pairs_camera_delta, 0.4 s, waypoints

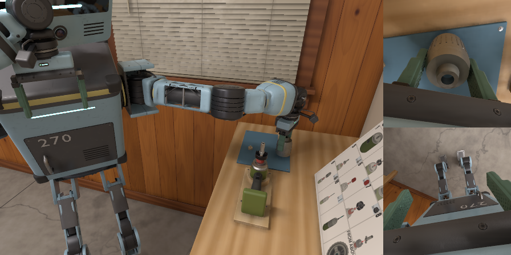R -314 -47 601, 1 88 48, -92 20 -35, 110. L 367 67 1021, 1 88 48, -63 38 -68, 56. Base. Camera 615, -1 -88 -48

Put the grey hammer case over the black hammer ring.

R: position x=+0 y=+0 z=+0 | L: position x=-15 y=-72 z=-59 rotation rx=-0.1 ry=-3.7 rz=-2.1 grip=-9 | base forward=+0 left=+0 turn_left=+0.0
